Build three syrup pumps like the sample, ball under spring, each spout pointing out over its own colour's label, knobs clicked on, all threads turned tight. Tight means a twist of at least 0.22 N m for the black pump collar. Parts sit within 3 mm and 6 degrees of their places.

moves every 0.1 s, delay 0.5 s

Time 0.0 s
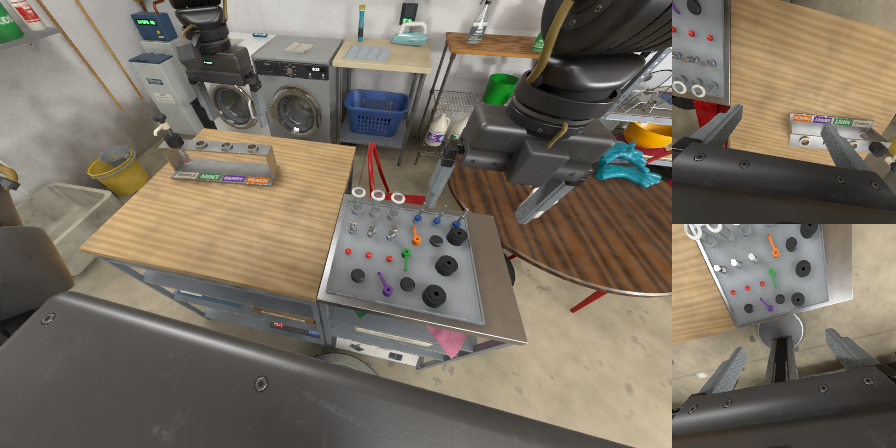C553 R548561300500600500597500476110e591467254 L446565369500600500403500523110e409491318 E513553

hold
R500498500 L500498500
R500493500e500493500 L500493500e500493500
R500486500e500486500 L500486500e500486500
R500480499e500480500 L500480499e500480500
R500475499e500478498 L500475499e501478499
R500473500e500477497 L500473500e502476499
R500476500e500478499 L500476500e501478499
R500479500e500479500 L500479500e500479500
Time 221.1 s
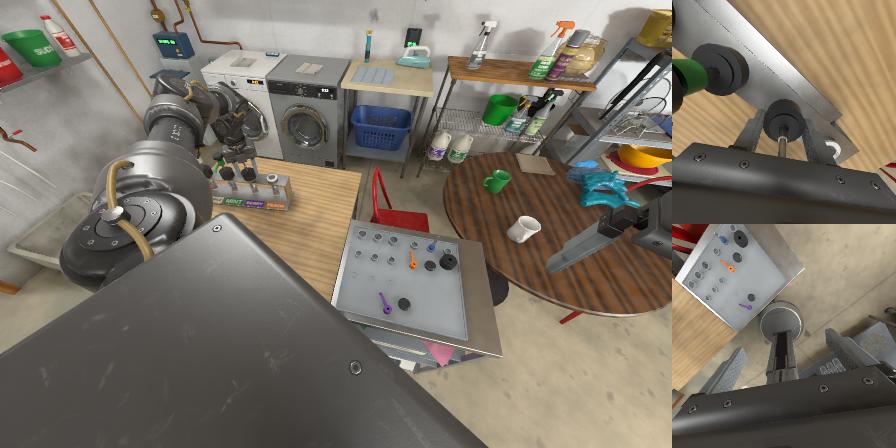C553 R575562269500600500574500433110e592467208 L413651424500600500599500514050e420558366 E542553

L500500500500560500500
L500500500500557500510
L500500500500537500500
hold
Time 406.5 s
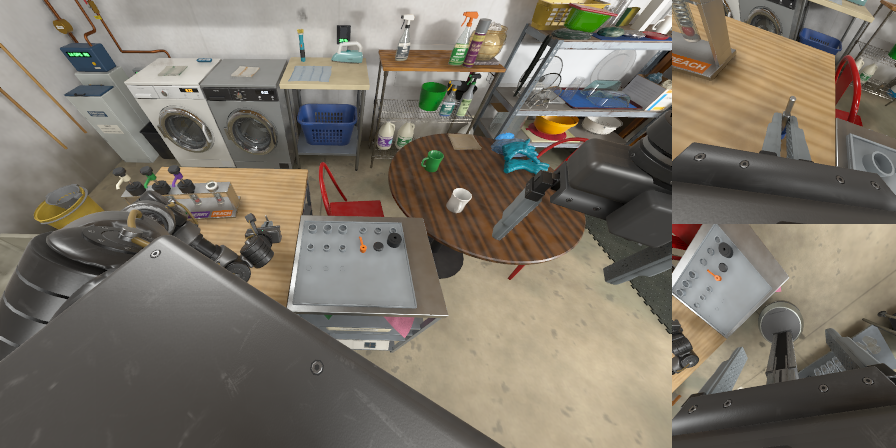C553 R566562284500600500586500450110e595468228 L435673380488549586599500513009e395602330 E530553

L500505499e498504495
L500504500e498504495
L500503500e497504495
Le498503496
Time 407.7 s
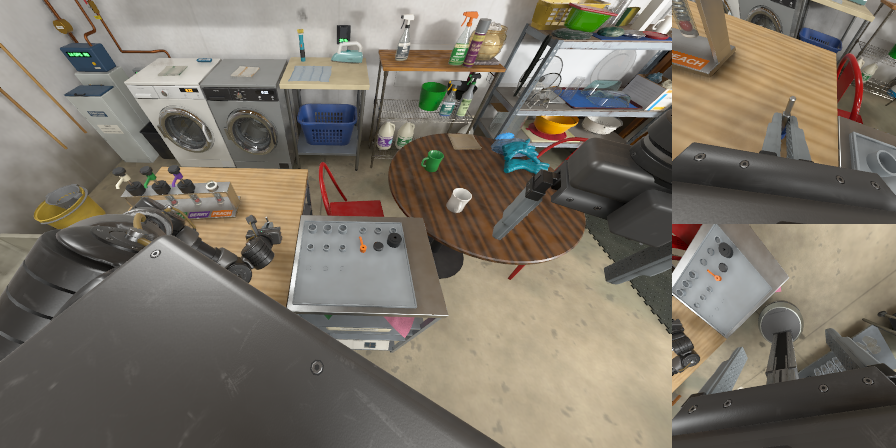C553 R566562284500600500586500450110e595468228 L435675380489549586599500513009e393604327 E530553

L500490499e496499497
L500479499e492497495
L500471500e489495493
L500470500499500500500e487495491
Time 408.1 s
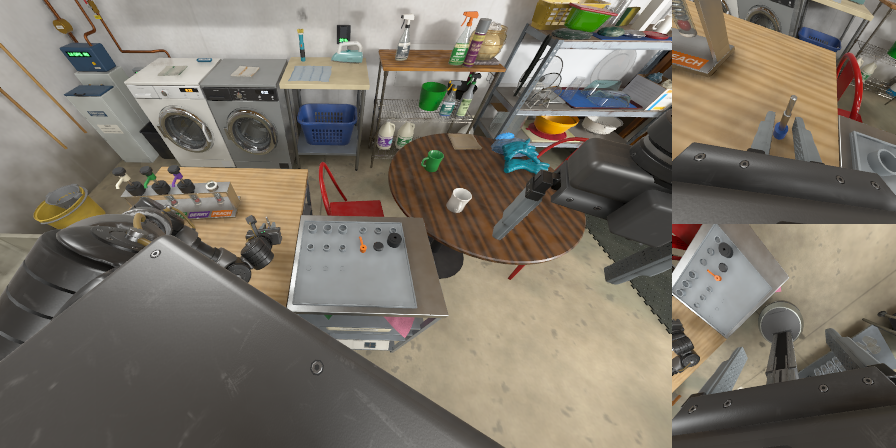C553 R566562284500600500586500450110e595468228 L435676380489549586599500513026e393604327 E530553

L499478500496500500500e486489495
L500489500493500499500
L500495501492500499500
L501497500492501499500
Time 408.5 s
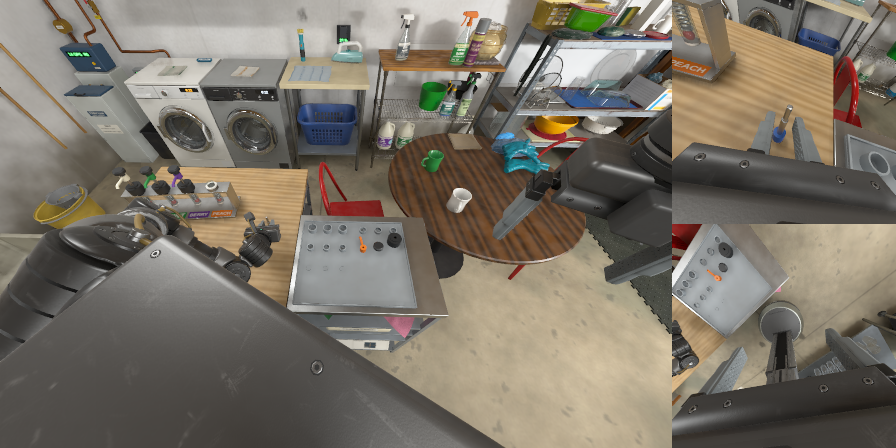C553 R566562284500600500586500450110e595468228 L435668380489549586599500513026e390603325 E530553

L501497499491501498500
L500496498491501498500
L500497497492501498500
L499499496492500499500
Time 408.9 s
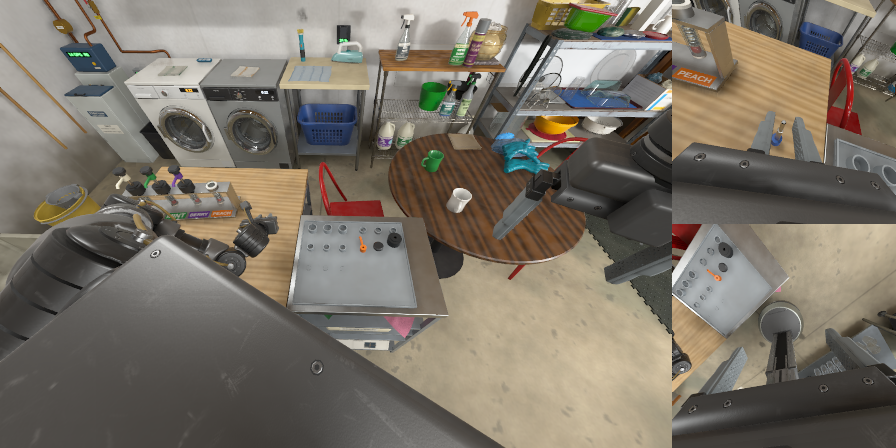C553 R566562284500600500586500450110e595468228 L435662380489556582599500513026e384596325 E530553

L499500497492500499500
L497500498492500500500
L498501498492501500500
L497501498492500499500
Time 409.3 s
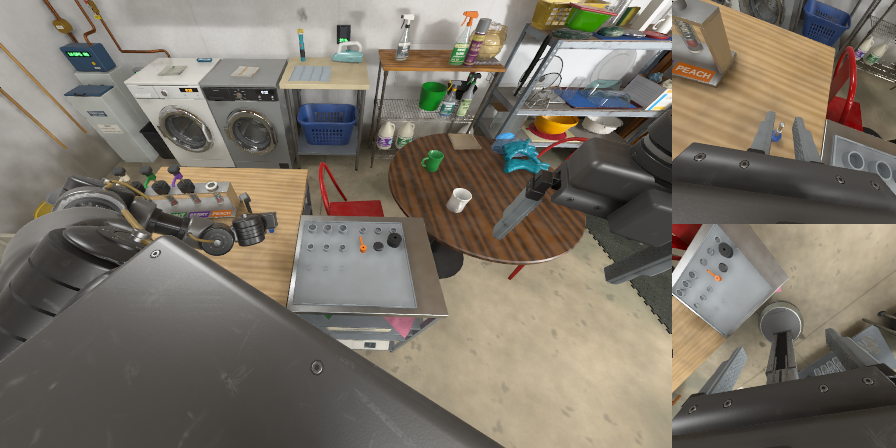C553 R566562284500600500586500450110e595468228 L435661380492566575599499512026e377583325 E530553

L498501498492500499500
L498501498492500500500e505496508
L499501498488501499500
L498501497479501498500
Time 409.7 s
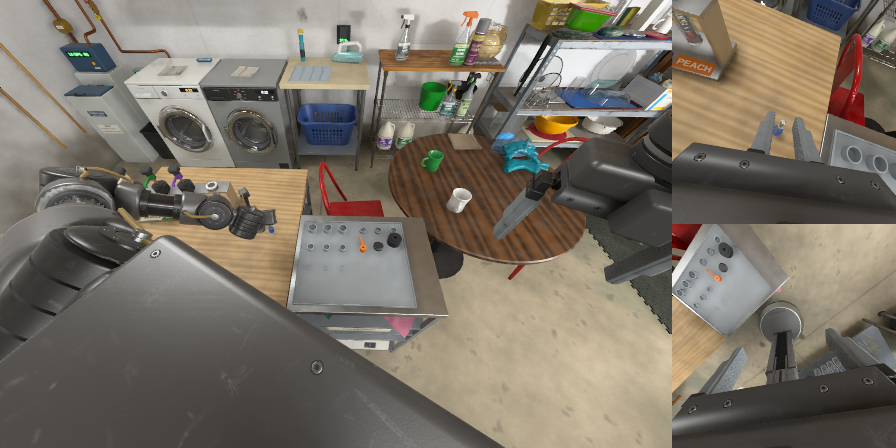C553 R566562284500600500586500450110e595467227 L435660380492573568599500512026e376579326 E530553

L497500495470501497500
L496498493467501497500e515493518
L496497493468501497500e518495519
L498497494474501498500e518496518
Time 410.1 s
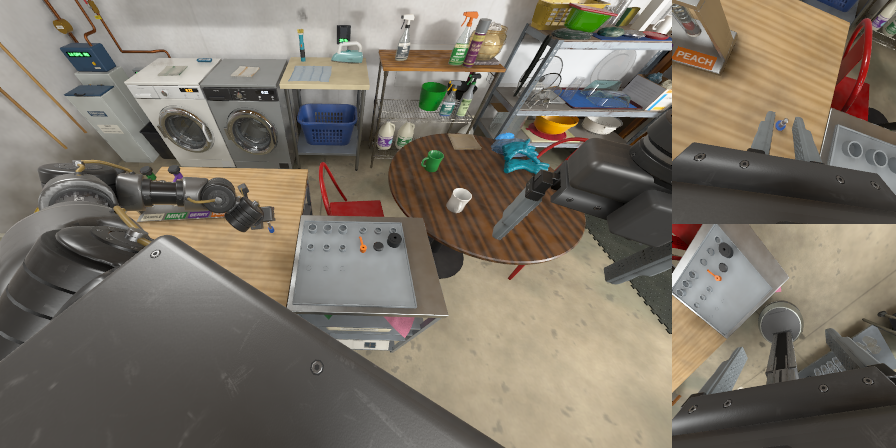C553 R566562284500600500586500450110e595468228 L434661379494581558599500511026e378578329 E530553

L500497495481501498500e515497514
L500498497490500499500e509496509
L500499499496500500500
hold
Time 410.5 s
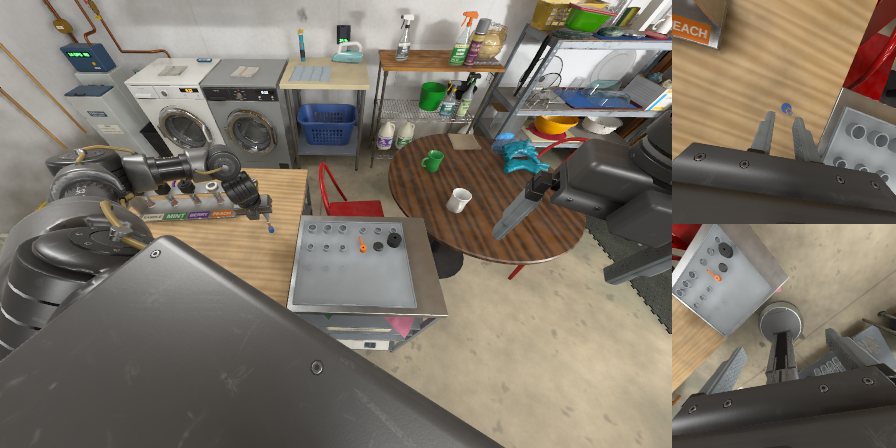C553 R566562284500600500586500450110e595468228 L432660377498598519600500510026e383575335 E530553

hold
hold
hold
B505500500
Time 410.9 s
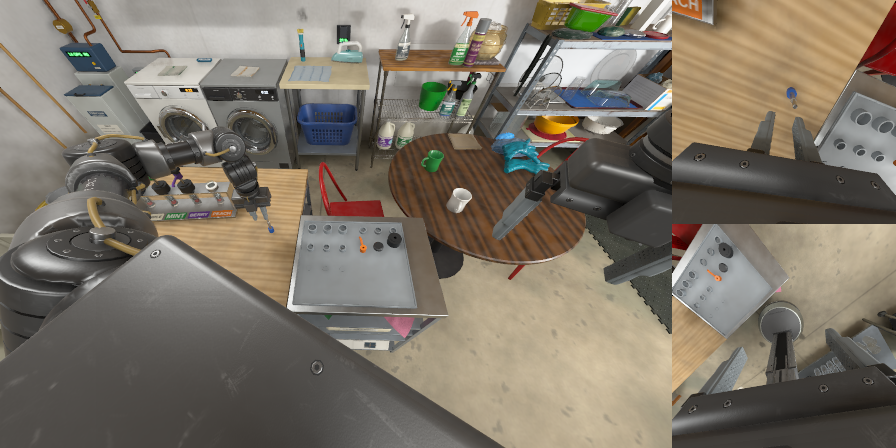C553 R566562284500600500586500450110e595468228 L432659375500600501600500510026e388573339 E530553

B514500500
L500500501499500500500 B518500500
B512500500
hold
hold
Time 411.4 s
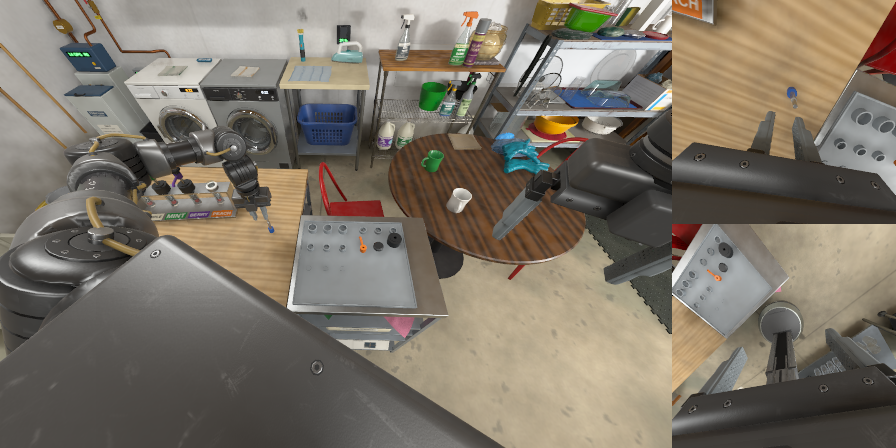C553 R566562284500600500586500450110e595468228 L432659376500600501600500509026e388573340 E530553

L497497494
hold
hold
hold
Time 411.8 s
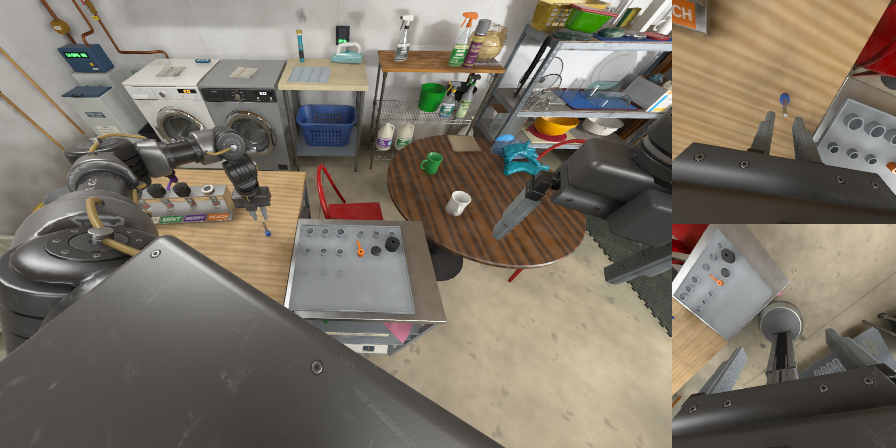C553 R566562283500600500586500450110e594467226 L432660375500600499600500509026e387573338 E530553

hold
hold
hold
hold
